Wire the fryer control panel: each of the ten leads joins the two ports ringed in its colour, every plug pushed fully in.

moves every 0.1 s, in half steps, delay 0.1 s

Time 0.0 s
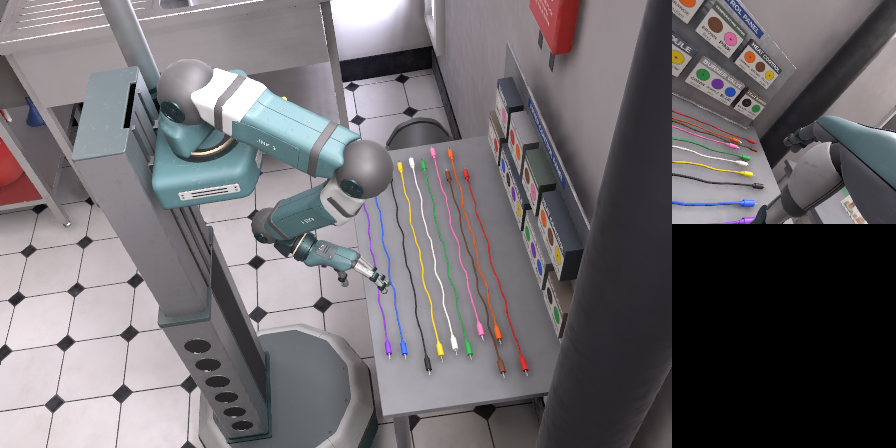C550 R476801456544588481577453456096t515488623i521606624m504606625e485705446

hold
R500506500
R500520500e500520500
R500534500e500536500
R500540500e500542500
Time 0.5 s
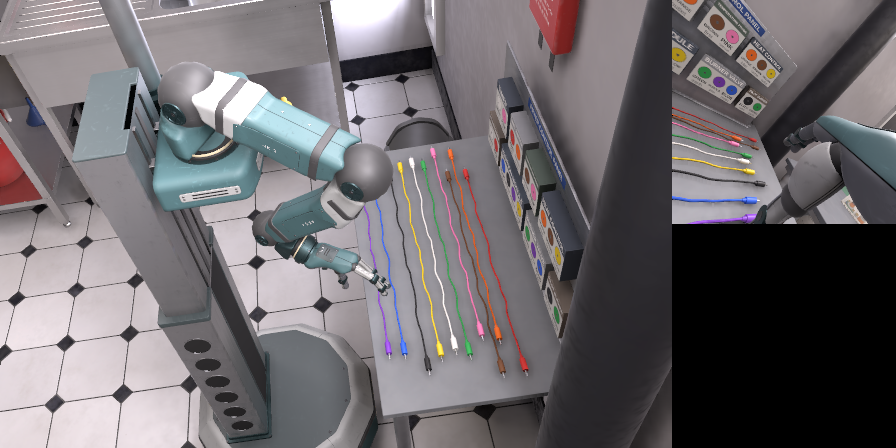C550 R476805456544588481577453456096t515488623i521606624m504606625e485709446

R500538500e500538500
R500526500e500526500
hold
hold
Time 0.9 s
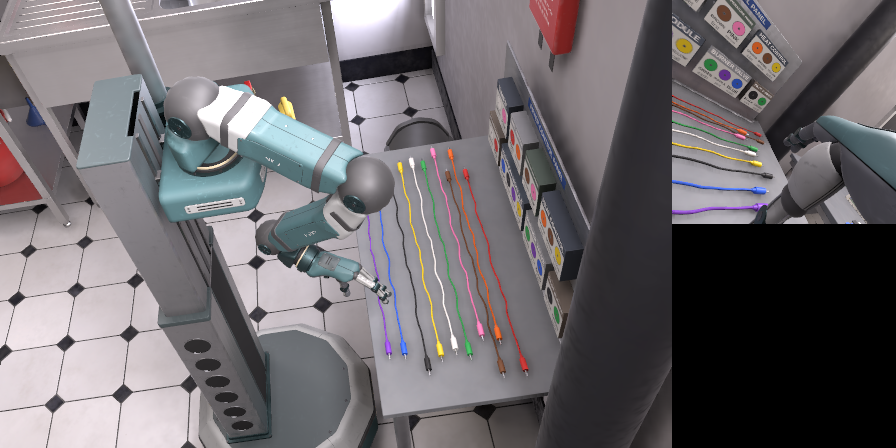C550 R476811456544588481577453456096t515488623i521606624m504606625e485715446

hold
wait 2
Ri499500500m500496500
Ri497500500m500476497
Ri496500500m501450480
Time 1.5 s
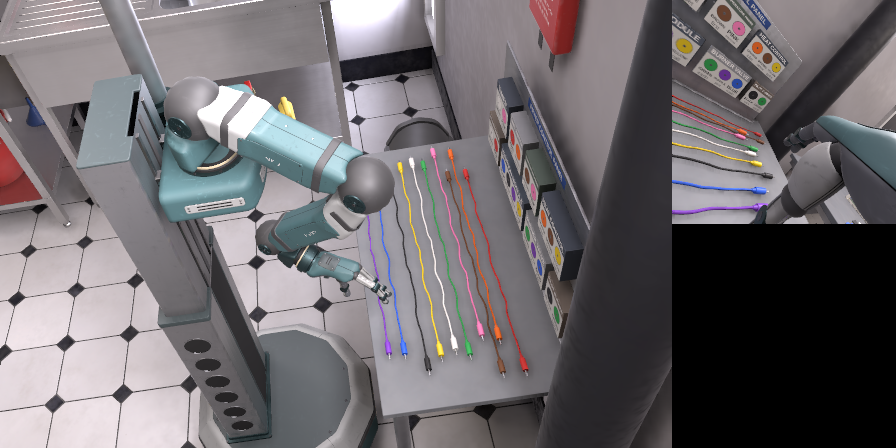C550 R476811456544588481577453456096t515488623i521606624m504603625e485715446

Ri495500500m502446456
Rm502467457
Rm501489475
Rm500497492
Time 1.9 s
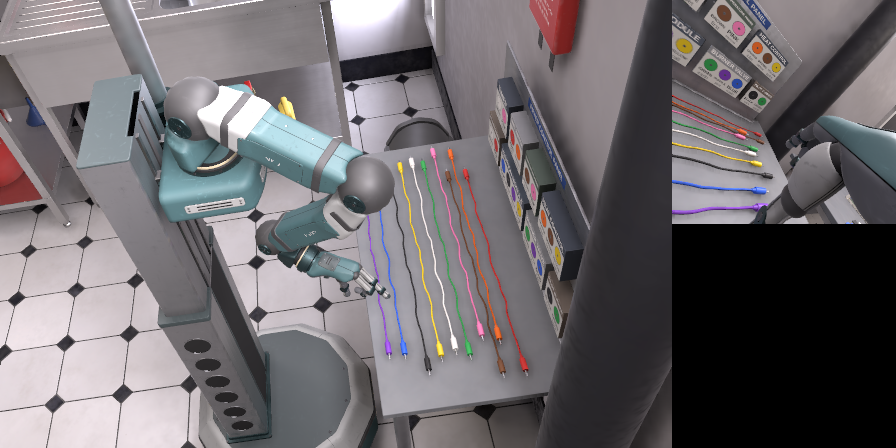C550 R476811456544588481577453456073t515488623i516605624m506546585e485715446

Rm500499495
hold
hold
hold
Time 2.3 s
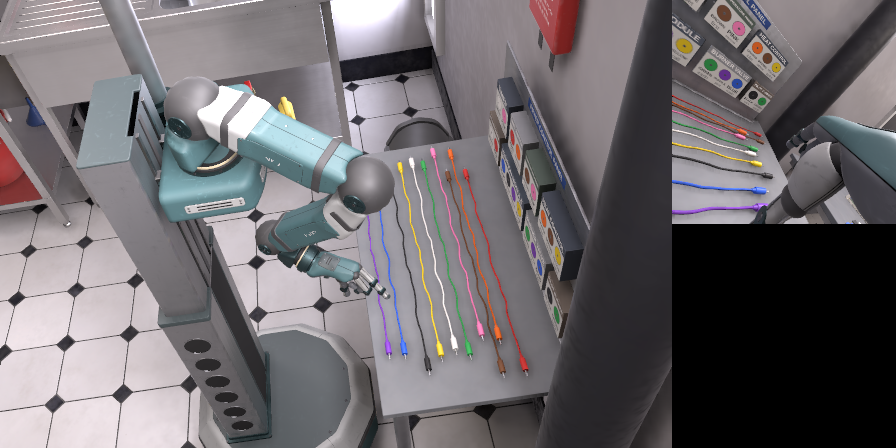C550 R476811456544588481577453456072t515488623i515605624m506544574e485715446

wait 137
R506478472496504512500t500507502i500488502
R512452440494508524500t500512501i500483498
R518438416492508534500i500485496
R524434402494504540500t500510499i500487486
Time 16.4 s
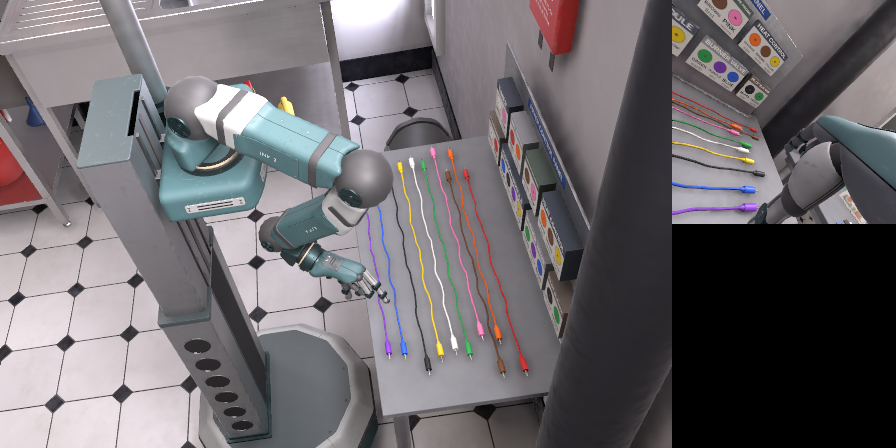C550 R477806450535591478579458455059t515494625i515593625m506544574e484703441

R530436398496500544500t500509494i501488485
R534442396498496544500t500512487i501490489
R542448392500490544500t500511484i501491496
R546454394502486542500t500511488i501490499
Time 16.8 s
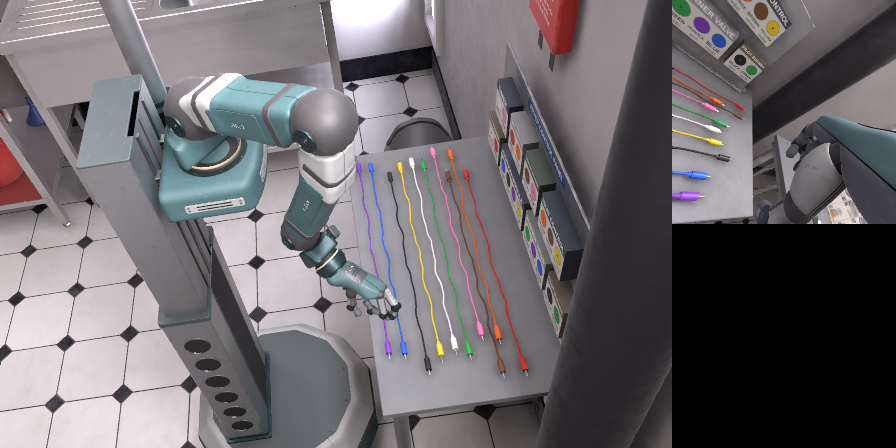C550 R483793428506596474588483456036t516509619i516576609m506544574e472662434

R542466412504486534500t501511494i501495500
R534478434504488526500t502510498i501495500
R520490462504492514500t502510499i501496500
R506498488502498506500t500504500i500499500
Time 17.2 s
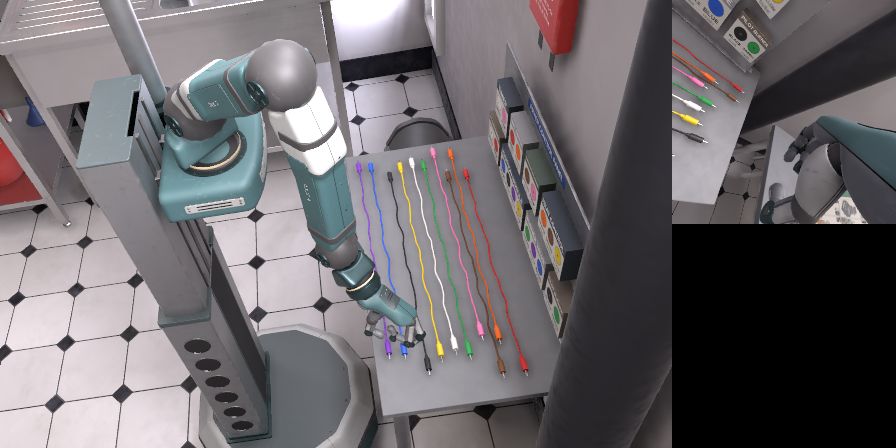C550 R491786408484596476594507466018t517523607i517568608m506544574e462645437

Rt500503498i501492497m500500498
Rt500499500i500498500m501500500
Rt501502500m500500501
R500500500t501506498i501495498m500500499
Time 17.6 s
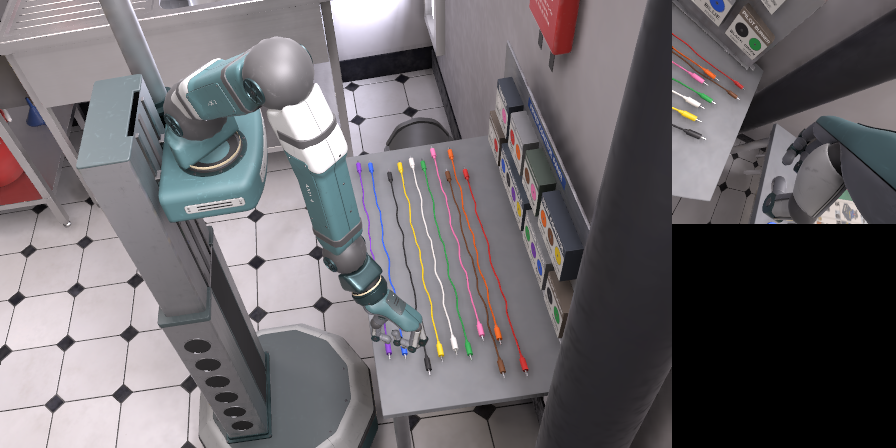C550 R492785407481595476594510467010t517528606i518562607m507543574e461645437

R500514510498494500500t500502500i500501500m499500500
R502542530496486504500
R502568548494478506500m500500501
R504584560494472508500
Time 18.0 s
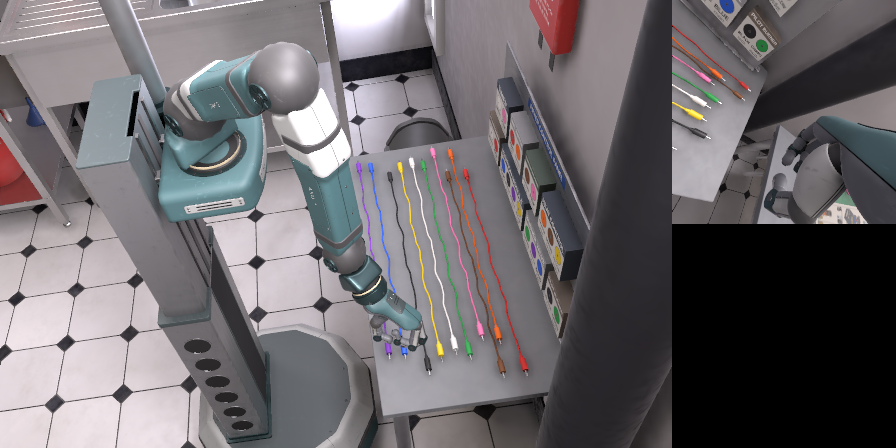C550 R492791411481594473596511473008t518530606i518563607m506543574e467652436

R504594568494472508500
R502594570494472506500
R502594570496474504500
R504594570496474502500
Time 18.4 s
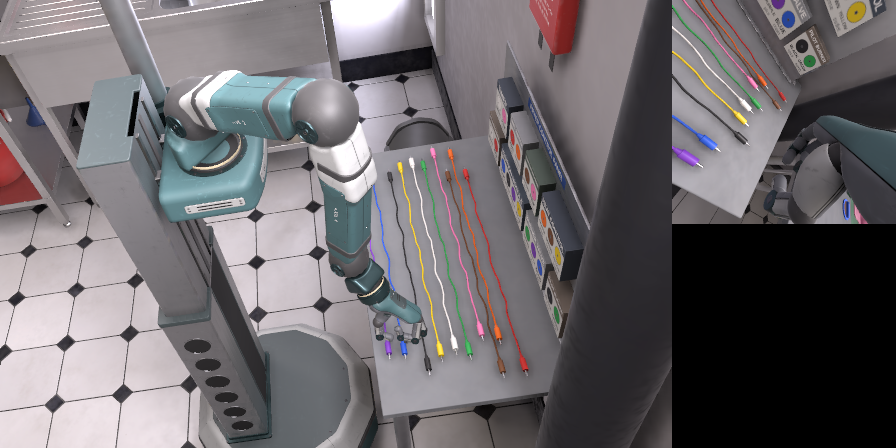C550 R492809423483592466598515491009t518530606i518564608m506543574e476666437

R504584562496478502500
R502566552498482502500
R502544536500488500500
hold
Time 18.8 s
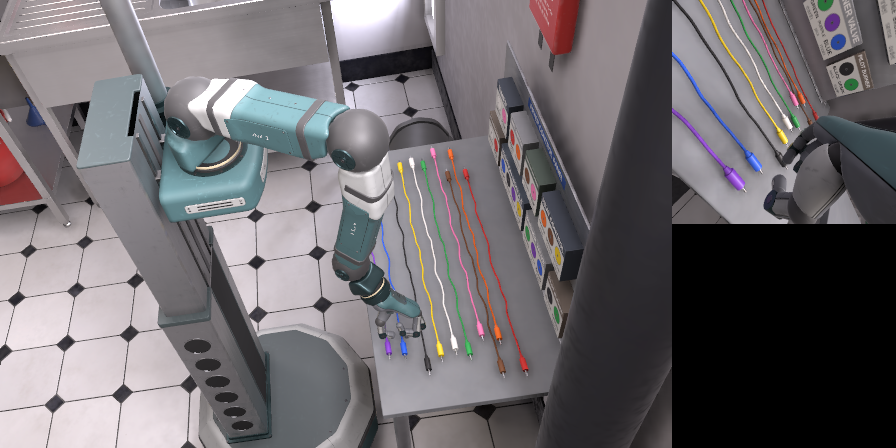C550 R493828436487591461598518508009t518530606i518564608m506543574e486688444

hold
hold
hold
R504522498500500500500
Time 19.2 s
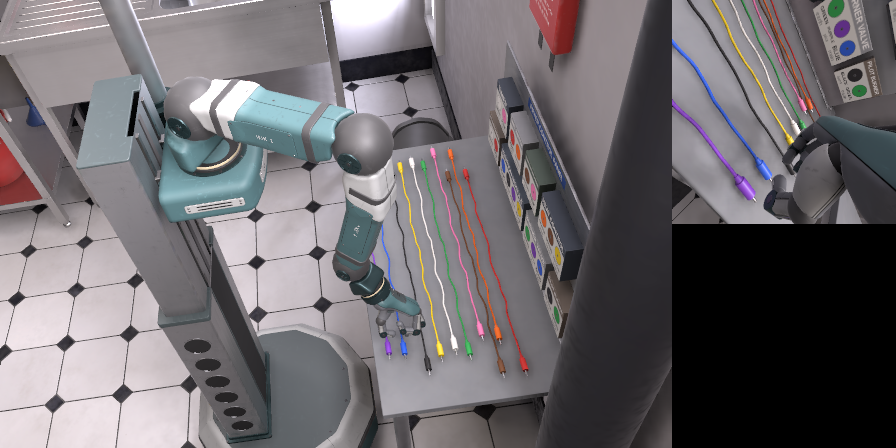C550 R493829437488591461598517509009t518530606i518564608m506543574e486688444

R506542494
R506544494498498500500
R504534496
R502526500
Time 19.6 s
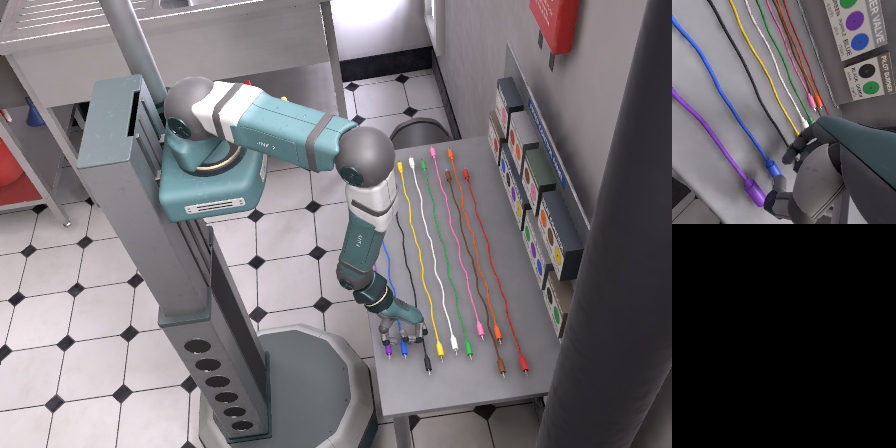C550 R494838436488591460598518510009t518530606i518564608m506543574e486697444

R502520500
R500512502
hold
hold
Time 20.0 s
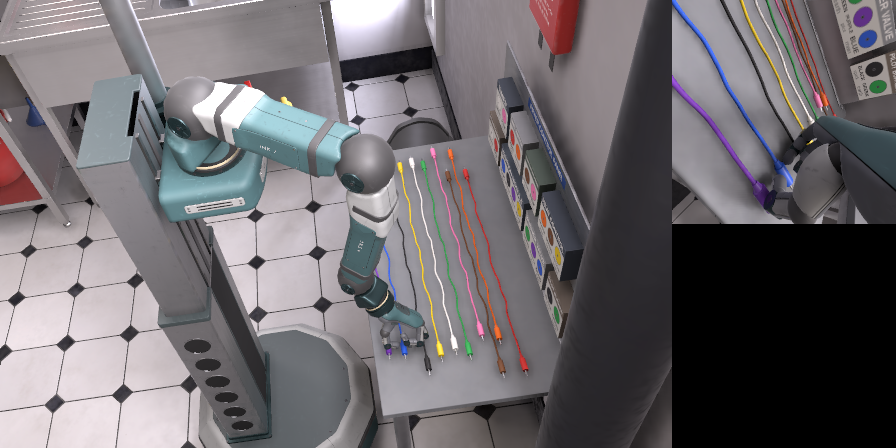C550 R494840436488591460598517510008t518530606i518563607m506543574e486699444

Rt500505500i500497501
Ri500496501
hold
Rt500502500i500496501
Rt500498500i500496501
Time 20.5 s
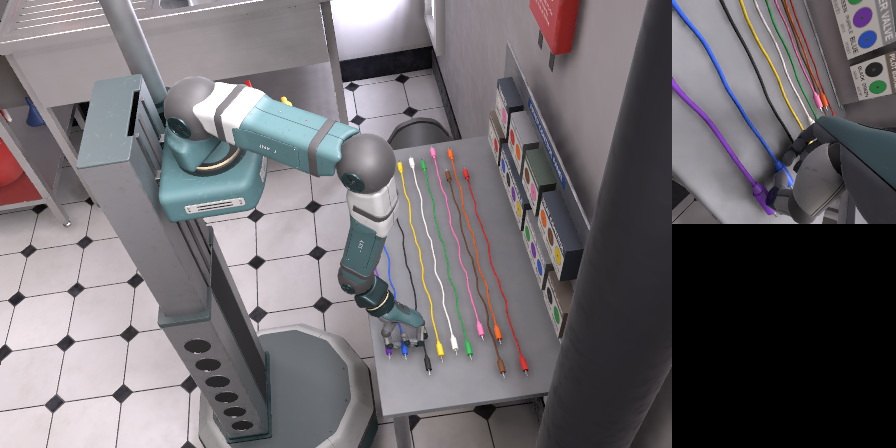C550 R495840436488591460598517510002t518534606i518559607m506543574e486699444

R498502498t500498499i500499500
Rt501502498i501498498m500500498
Rt501507496i501496497m500500497
Ri501495497m500500497
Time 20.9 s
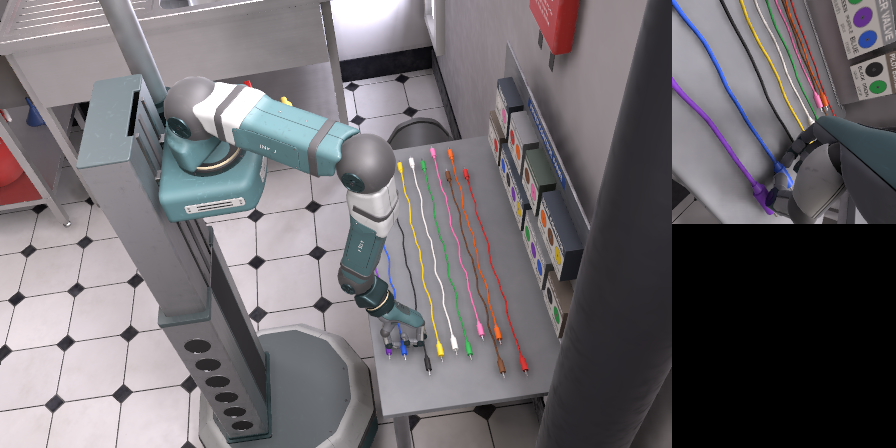C550 R494840436488591460598517510003t518533606i519557607m506543574e486699444

Rt500507497i501493497m500500497
Rm500500497
Rm500500497
Rm500500497
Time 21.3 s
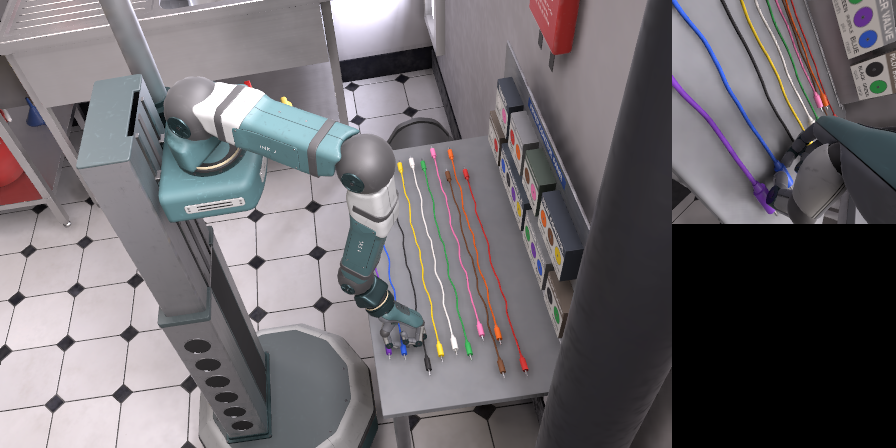C550 R494840436488591460598517510002t518534606i519558607m506544570e486699444

R500500500
R506494506498500494500m500500497
R512488514498500486500t500506497i501494497m500500497
R518492524498500480500t500503498i500497498m500500497
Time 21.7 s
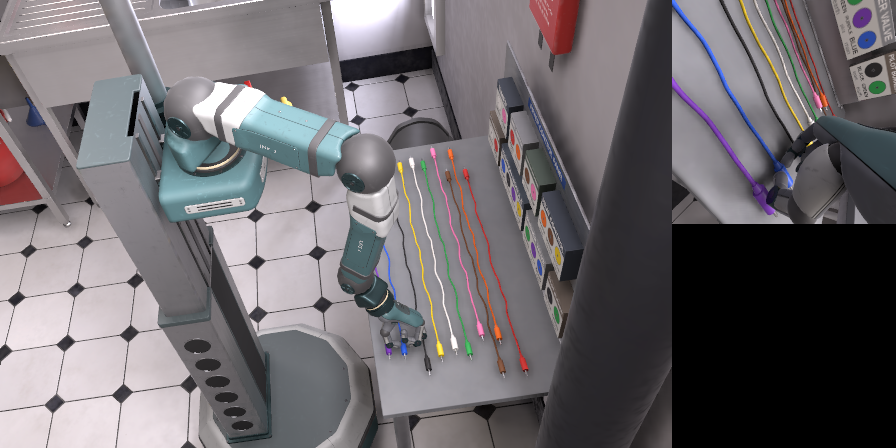C550 R495839437491591459599514510002t518534606i519558607m506544566e487699445

R522500528498500478500t500503499i500497499m500501498
R516510520498500484500m500501500
R510514512498498490500t500502499i500498499
R504512506t500501499i500499499
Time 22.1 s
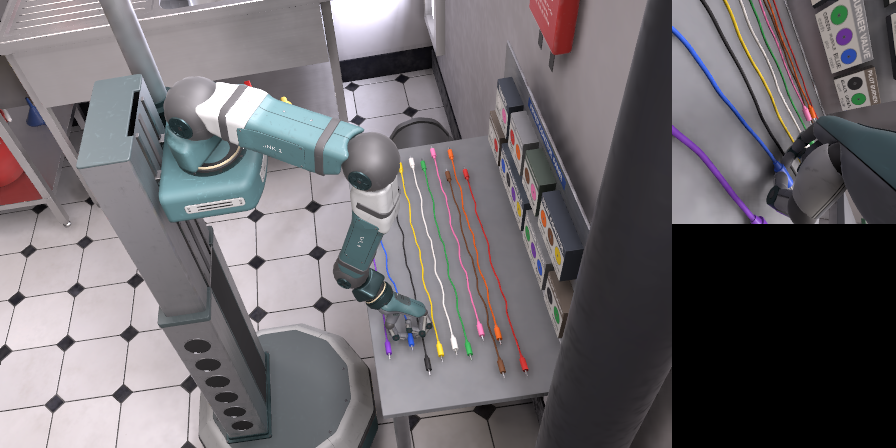C550 R499840442503591458600502510002t517534606i518558608m506545564e488705449

R502504504500500498500t500499500i500501500m500499500
Rt501496500i500503500
Rt501495502i500504500
Rt500496500
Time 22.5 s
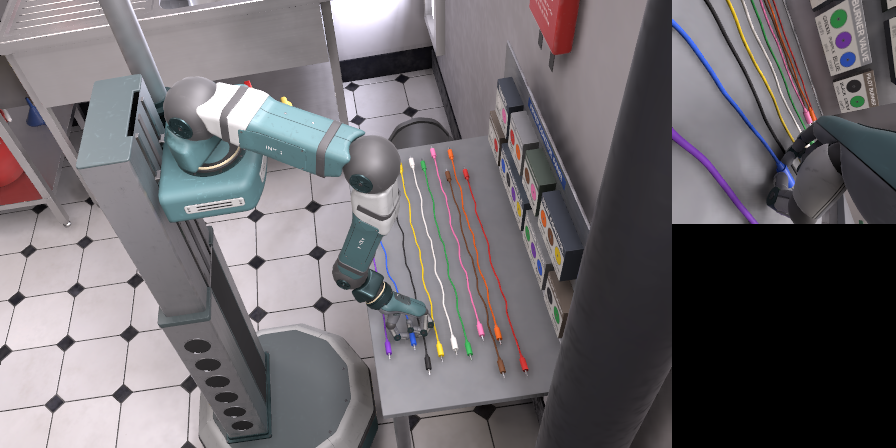C550 R500841442504590457600500510004t517533606i518559607m506544564e489706450

Rt500499500i499503500
Ri499502500
Rt500505500i500497501m500500511
hold
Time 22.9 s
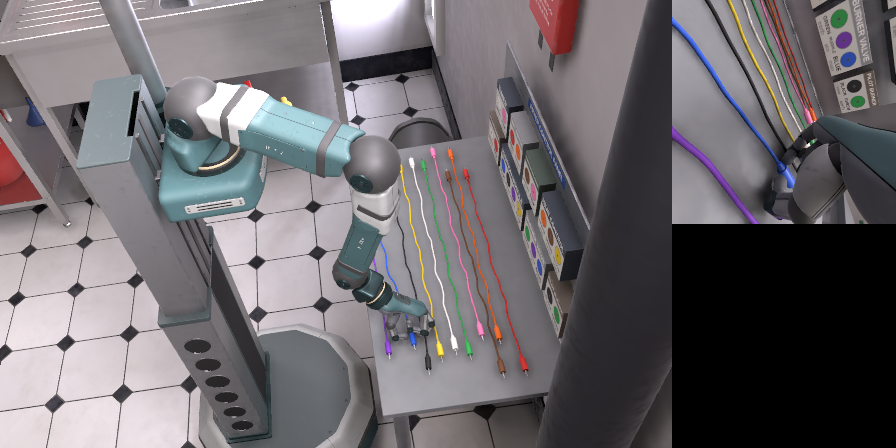C550 R500841442504590457600500510008t517530606i518562607m506544564e489706450

Ri500496501
Rt500503500i500495500
Rt500498500i500499500
Rt501502498i501497498m500500499
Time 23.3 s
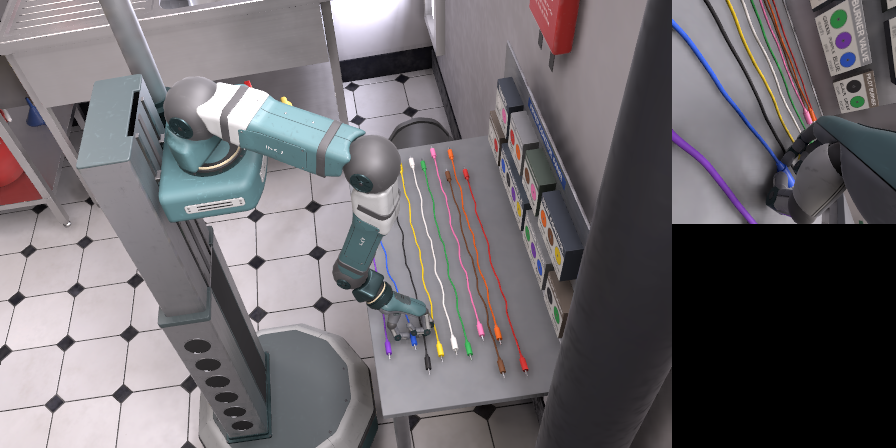C550 R500841442505590457600500510002t517534607i518558608m506544574e489706450

Rt501506497i501494497m500500497
Rt501508497i501492497
Rt500506497i501493497m500500497
Rt500507497i501492497m500500497
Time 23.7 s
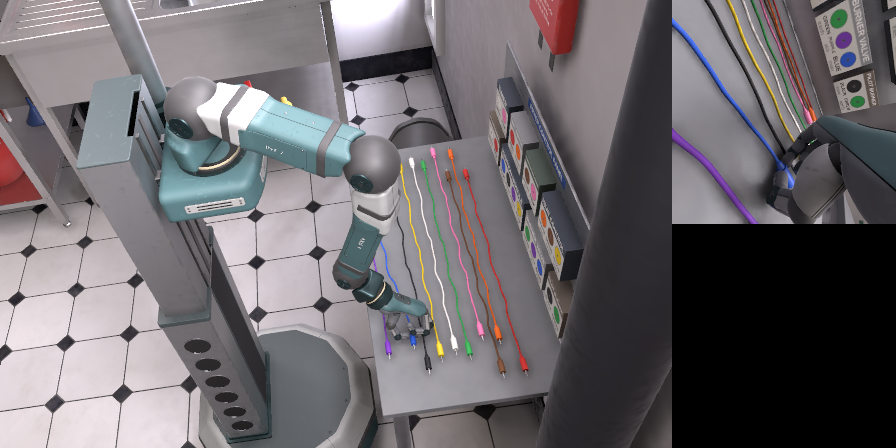C550 R500841442504590457600500510001t518534606i518558607m507544572e489706450

Rm500500497
Rm500500497
Rt501508496m500500497
R500498500
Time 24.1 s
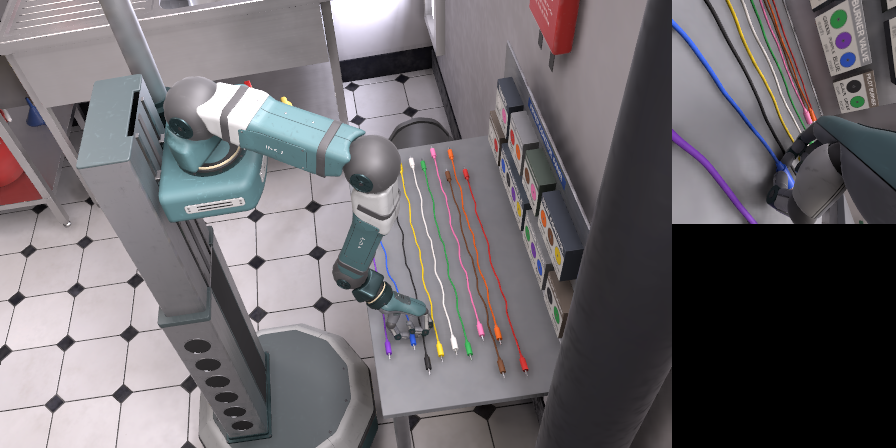C550 R500841442504590457600500510001t518534606i518557608m507544568e489706450

R502474504500496502500i502492496m500500497
R506446512496490504500t500507497i501493496m500500497
R520432516490478512500t500504498i501495497
R534432518486466520500i501495498m500501498
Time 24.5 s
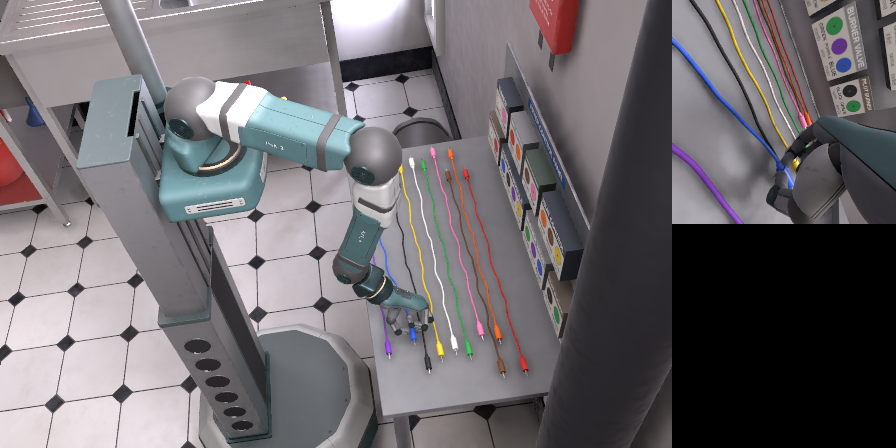C550 R501835444504590457599501513001t518534606i519557608m507544565e490700451

R544442520482460522500t500505498i501495497
R548452520482456524500t500506498i501494497
R552458518482456524500t501505498i501495497
R554460518482456522500i501496498
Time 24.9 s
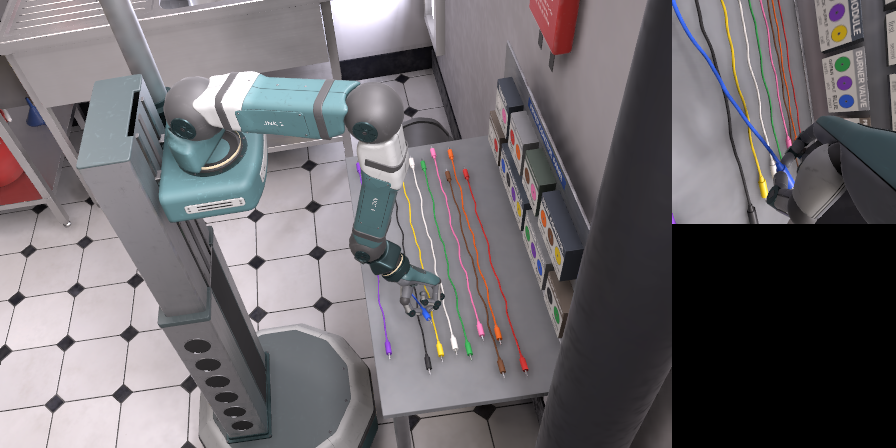C550 R509822447504585447590520540002t518534606i518557608m507545563e491682458

R556464520482456522500t501504498m500500501
R558466522484454522500t500504498
R562468524484454520500t500505498i501495498
R566472524484454520500i501494497
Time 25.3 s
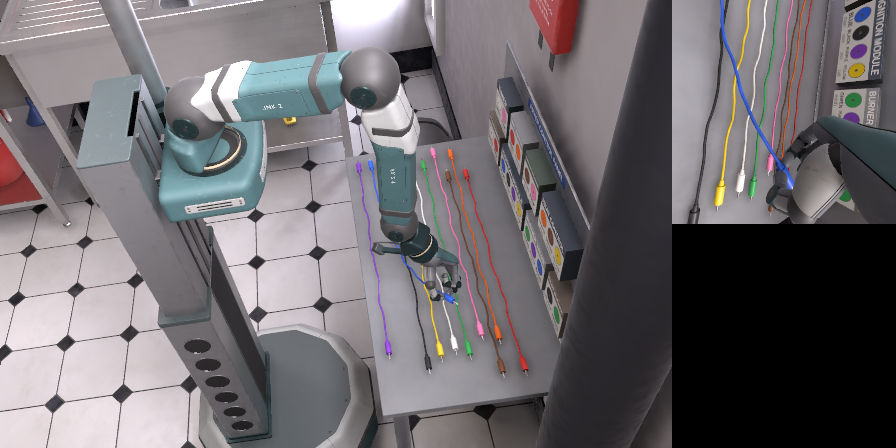C550 R522814451511578438566541563002t518534606i519557608m507545563e491671465

R570478526486454520500t500506497m500500499
R574480528486454520500t500507497i501493496
R578482528486452518500t500508496i501492495
R580488528488452518500
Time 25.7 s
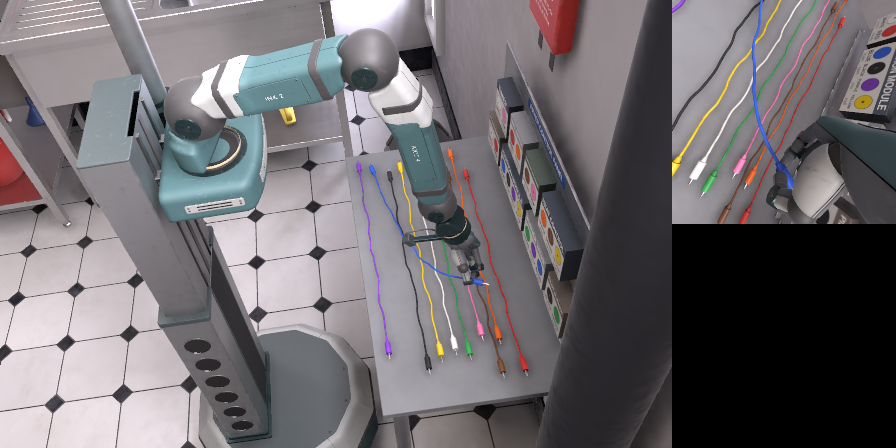C550 R540807457524573436529558576002t518534606i519557608m507545563e492669473

R582500526490456518500t501508496
R578512524492460514500
R560530518494472510500
R538540510498486504500
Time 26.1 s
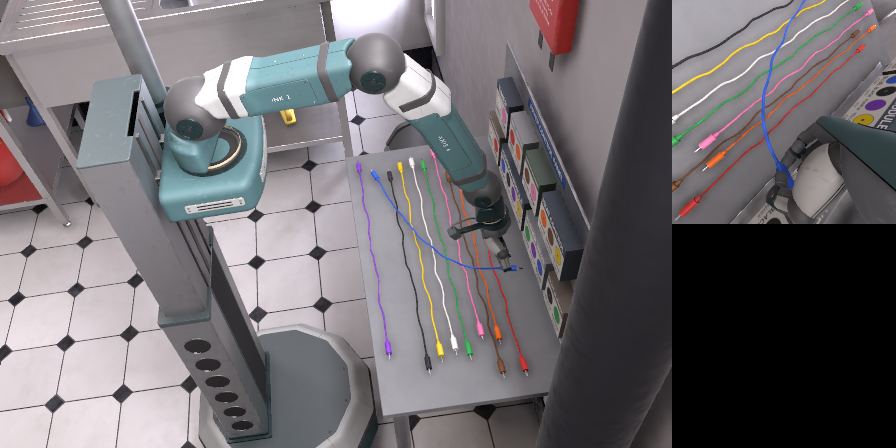C550 R557808462535572440497565576002t518534606i518557608m507545563e495679477

R518528504
R504510502500498500500t500507497i501493496
Rt500505498i501495498
Rt500504498i501496498
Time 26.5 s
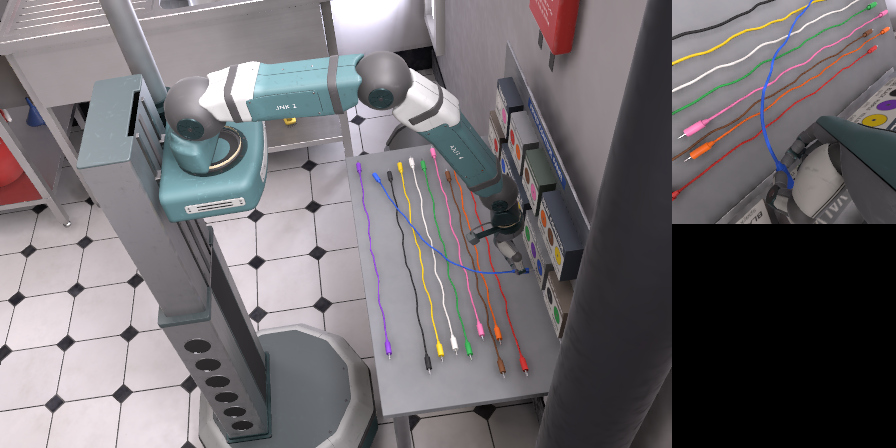C550 R561813463536572441493565575002t518534606i518557608m507545563e496684477

Rm500500501
R502500500500500498500
R504500500498496496500
R506500502498492496500
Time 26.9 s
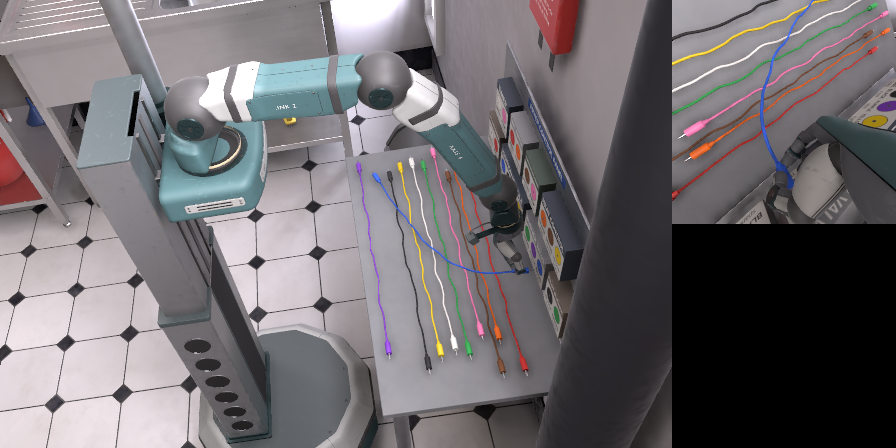C550 R561813463537572441493566575002t518534606i519557608m507545563e496684477

R508500502498490494500
R510500502496490494500
R510500502498494496500
R510498502
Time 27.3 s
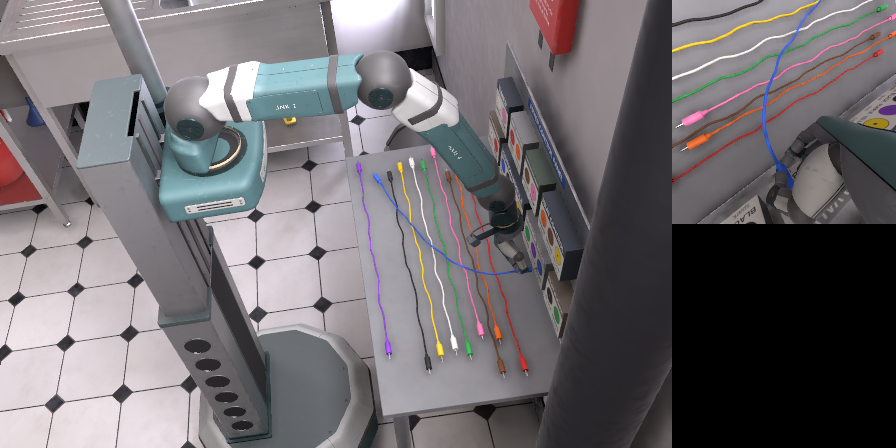C550 R563813463544569442491567573002t518534606i519557608m507545564e496684478

R510498500
R510500500
hold
R506498500i501495497
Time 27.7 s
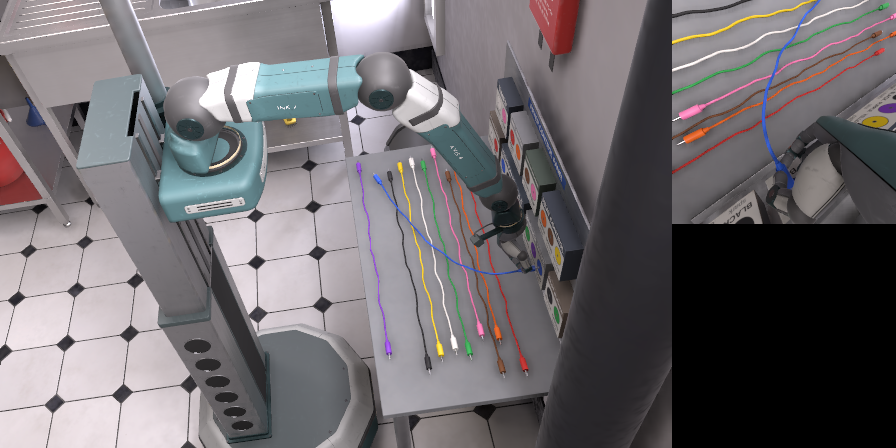C550 R565813464545568442491568573002t518534606i519557608m507545564e496686478

Rt500505498
R504498500t500506497i501494497
Rt500509496i501492496
R508498500500496502500t501517491i503485490m500500501
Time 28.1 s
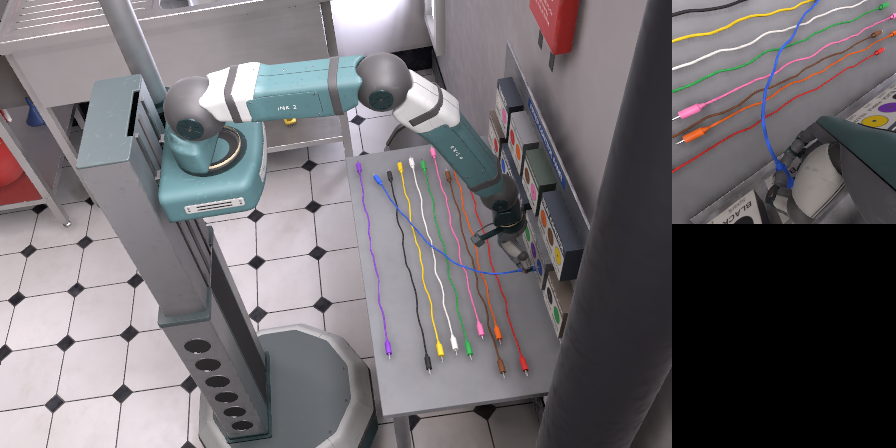C550 R565813464545568442491568573002t519534606i519557608m507545564e496686478

R512498500498494504500t502525484i505477483
R516496500498494506500t503527481i506476481
R516498498498494506500i506475480m500500499
R518496498498494504500
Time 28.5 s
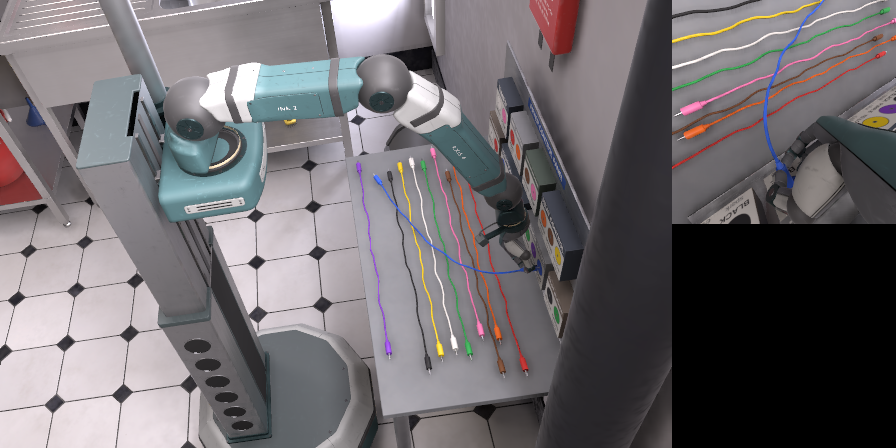C550 R566813464544569443486568572001t519535606i519557608m507545564e496687478

R520496498500496504500
R524494500500496502500m500500499
R524492500500496500500
R520494500500498500500
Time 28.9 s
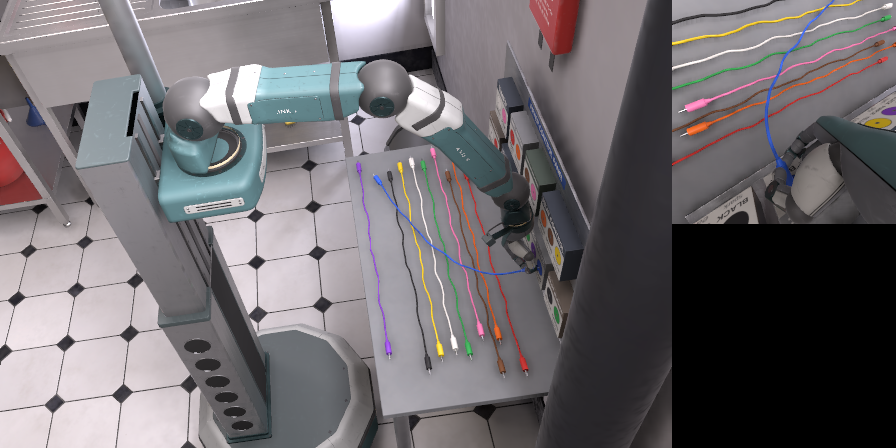C550 R568813464544571445480568571000t521537606i519558608m507545563e496690478

hold
hold
R514496500500500498500t500521486i504478485
R510498500t500509495i502491495
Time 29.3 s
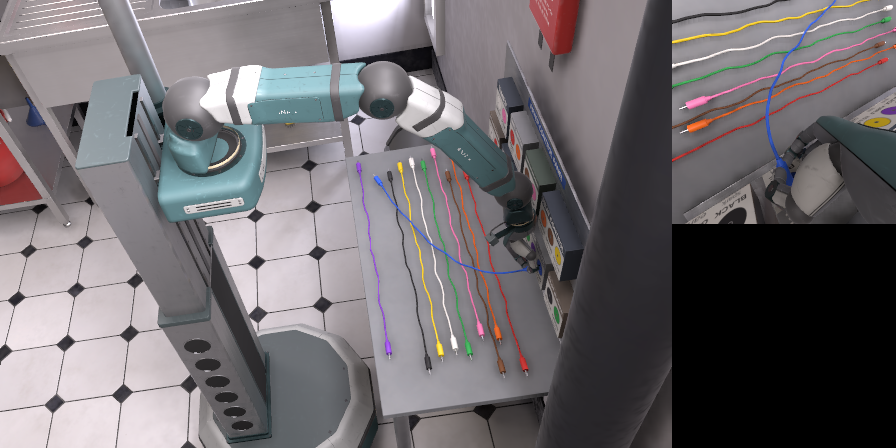C550 R568813464544571445479568571000t521537606i519558608m507545563e496690478

R506498500t500499500i500501500
R502500498500500500500t499497500i499503500
R500502498t499495500i499504500
R496500500t498493502i499505500m500499505
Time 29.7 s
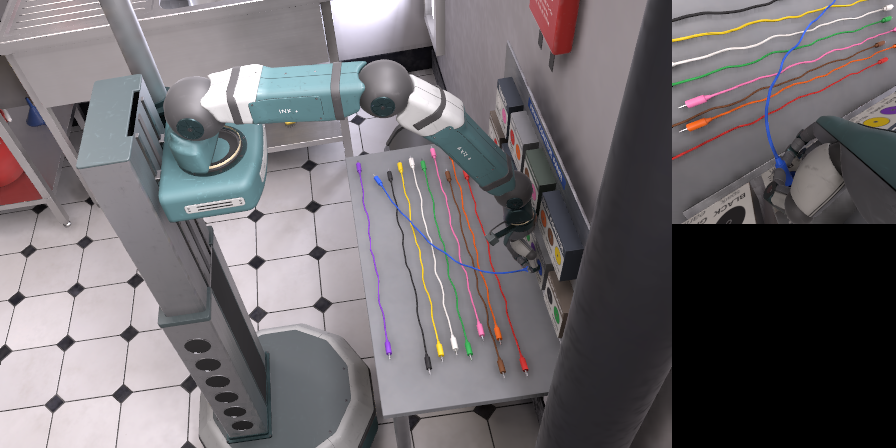C550 R568813464544571445479568570003t521535606i519560608m507545563e496689478

R474484512500498500500t497495501i499504500m500499506
R452468522500500500500t497498500i499502500m500500506
R442460524504514496500m500500506
R442462520508532492500t499500500m500500505
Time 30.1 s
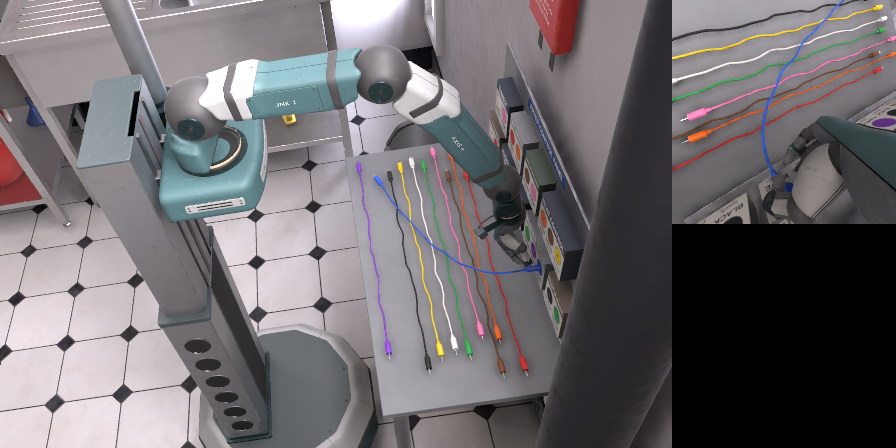C550 R560808467543571444483567572010t518529606i518564608m507544570e495678480

R452474508512544488500
R460486498514550488500
R464494490516552488500m500500501
R464500486516552488500
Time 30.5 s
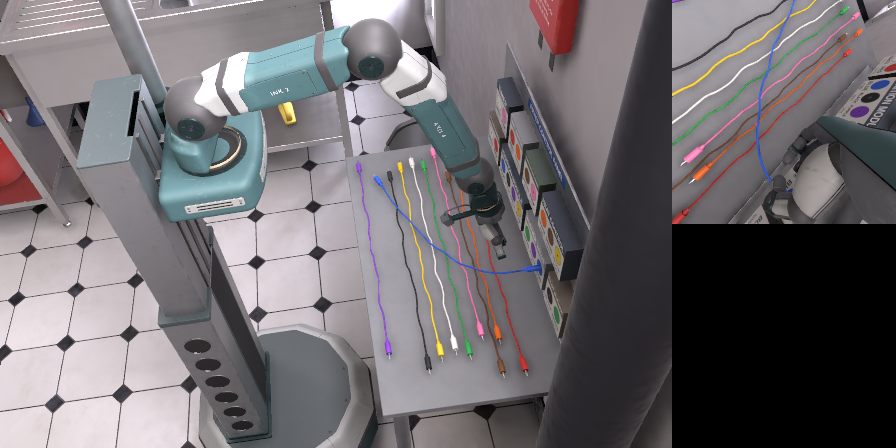C550 R551804468531573439512561578010t518529607i518564608m507544573e493670480

R460504480516552488500
R458510474516550488500
R458514468516550488500
R458516466516550488500
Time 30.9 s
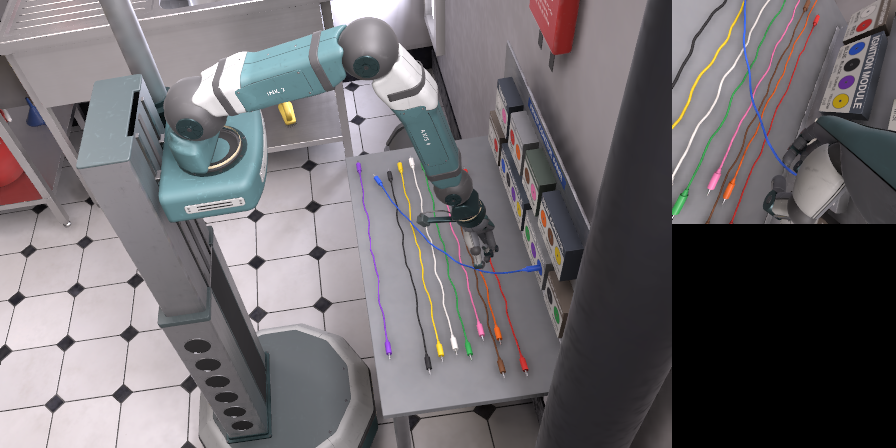C550 R540806462512579440551547572010t518529607i518564608m507544574e491667475

R458520462518550488500
R456524460518550488500
R456526456516550488500
R456528454516550488500
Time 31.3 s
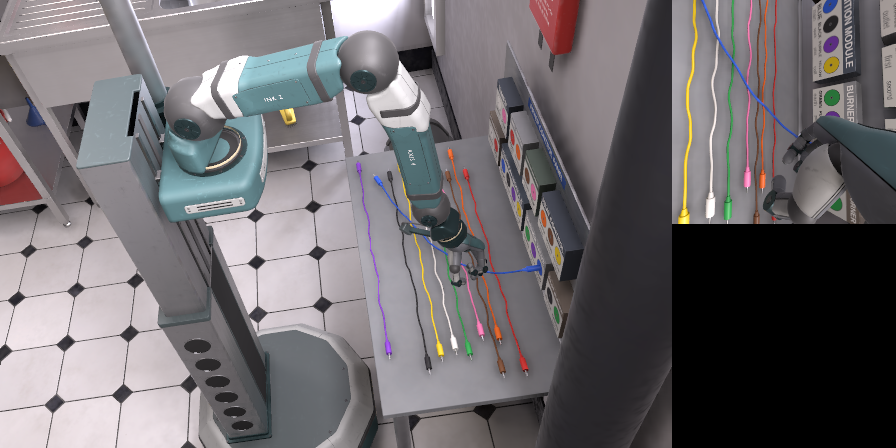C550 R531810455499585448576534555010t518529607i518564608m507544574e491668470

R454530452516550486500
R454532450516550486500
R452534448516550486500
R454536446516550484500
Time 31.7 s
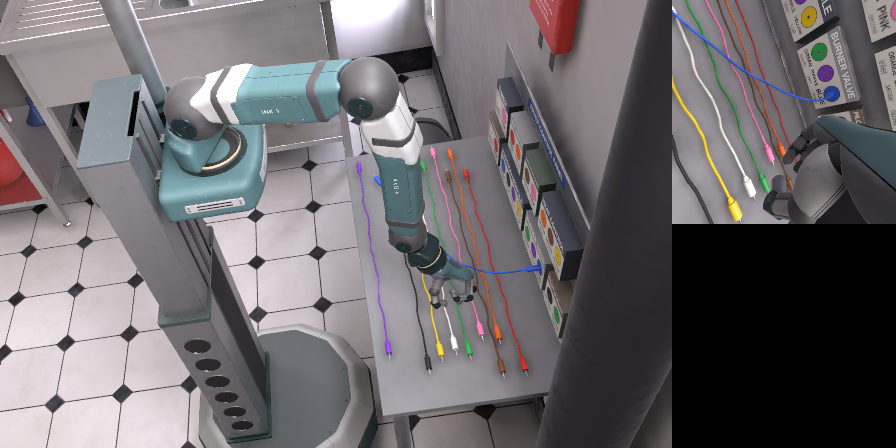C550 R520819444490592463596518520010t518529607i518564608m507544574e490676457

R454536446516550484500
R452538446516550484500
R452538444514550484500
R452538444514548484500
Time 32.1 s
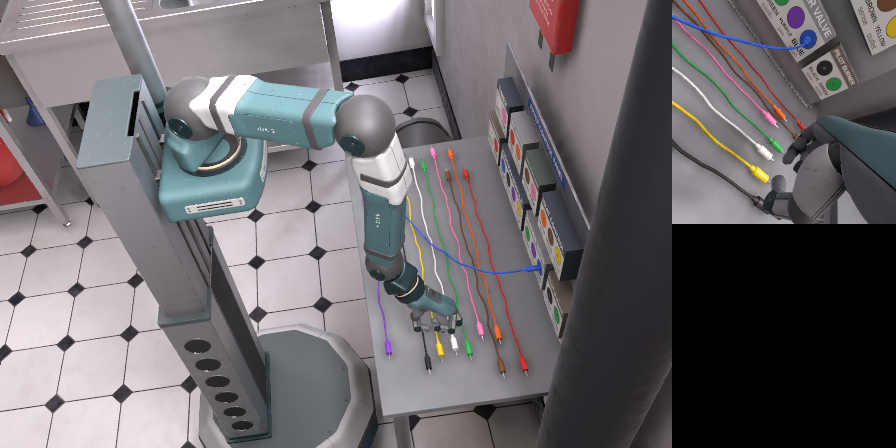C550 R511826435490597477599507488010t518529607i518564608m507544574e488682448

R458534450510540486500
R468526462508530488500
R482514478504516494500
hold
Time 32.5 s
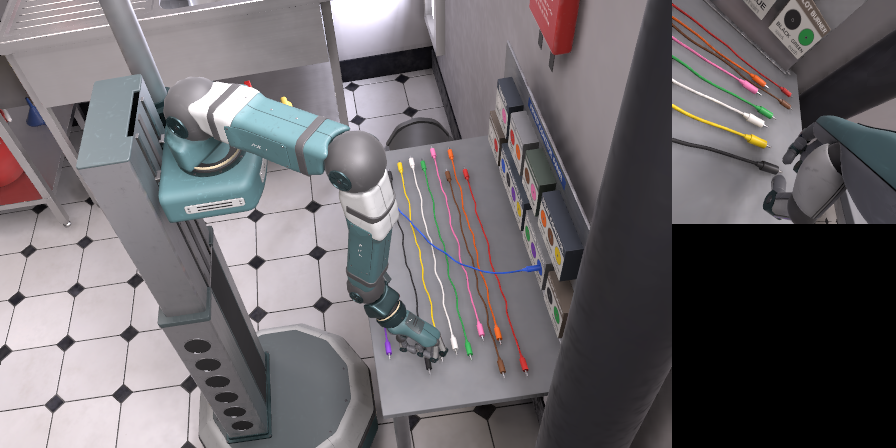C550 R503833426495599487592500462010t518529607i518564608m507544574e483691438

R498502498500500500500
hold
R502502500
R512514500
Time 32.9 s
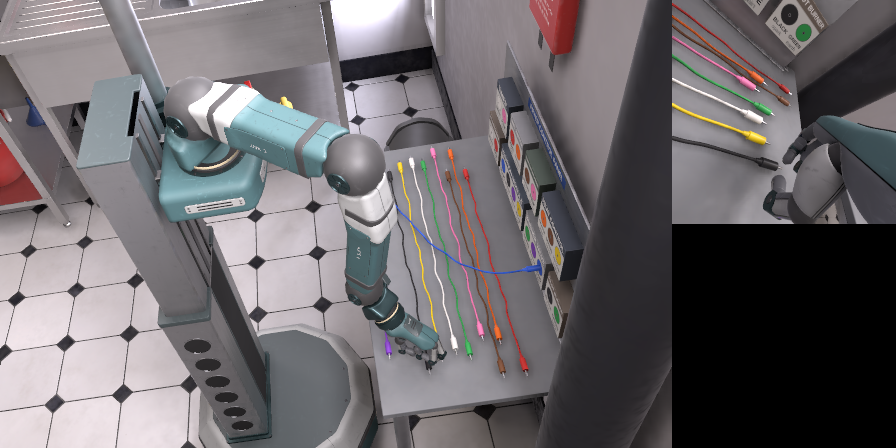C550 R503833426495599487592500461010t518529607i518564608m507544574e482692437

R520528502502500500500
R518532504502500500500
R510526502
R504522502
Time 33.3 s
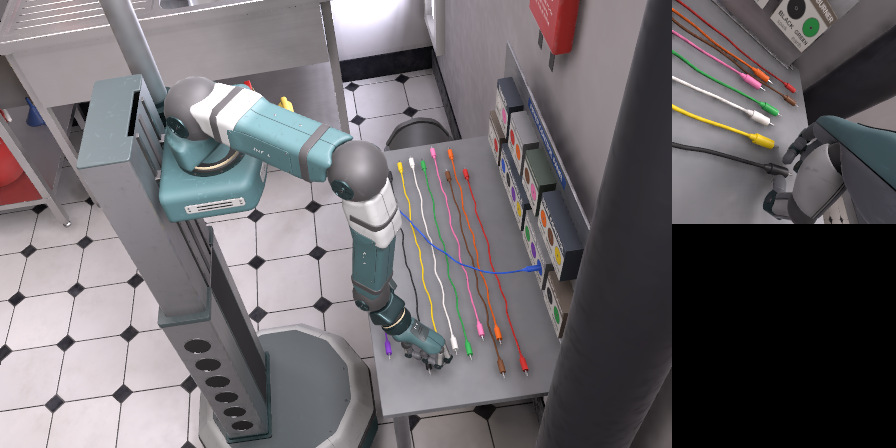C550 R506839426495599488592500462010t518529607i518564608m507544574e483698438

R502520502
hold
R500504500500500500500i500501500
Rt500505500i501496501
